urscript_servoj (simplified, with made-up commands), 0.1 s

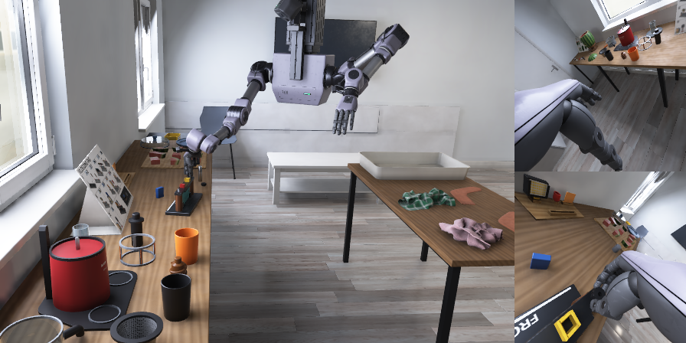R joints 51 -1 28 -26 -107 134, 555 -354 122, -4 1 -100, -71 -70 2, 18, tips 14 29 124, 22 61 125, 5 62 125, -12 43 56, -28 40 51. L joints -25 133 126 52 -26 88, 517 347 406, 0 0 -100, -100 0 0, 96, tips 15 12 123, 26 -105 124, 5 -106 125, -16 -106 122, -40 -102 103. Torso joints 774. Base. Camera 2310 773 743, -88 -39 -28, -41 91 3
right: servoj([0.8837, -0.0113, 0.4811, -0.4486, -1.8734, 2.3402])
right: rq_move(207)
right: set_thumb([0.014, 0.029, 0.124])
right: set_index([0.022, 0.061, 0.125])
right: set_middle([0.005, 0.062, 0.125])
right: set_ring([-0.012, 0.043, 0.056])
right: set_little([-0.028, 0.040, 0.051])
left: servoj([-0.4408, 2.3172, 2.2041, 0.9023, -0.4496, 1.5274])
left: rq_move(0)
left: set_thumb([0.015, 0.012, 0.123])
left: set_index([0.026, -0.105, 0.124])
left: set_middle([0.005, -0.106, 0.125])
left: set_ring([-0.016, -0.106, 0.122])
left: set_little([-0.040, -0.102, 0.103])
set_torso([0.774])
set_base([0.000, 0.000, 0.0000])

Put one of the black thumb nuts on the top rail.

right: servoj([0.9876, 0.0006, 0.2841, -0.3749, -1.8303, 2.4785])
right: rq_move(247)
right: set_thumb([0.016, 0.045, 0.120])
right: set_index([0.021, 0.054, 0.123])
right: set_middle([0.005, 0.052, 0.121])
right: set_ring([-0.012, 0.042, 0.056])
right: set_little([-0.027, 0.039, 0.051])
left: servoj([-0.4405, 2.3180, 2.2040, 0.9043, -0.4492, 1.5261])
set_base([0.000, 0.000, -0.0001])
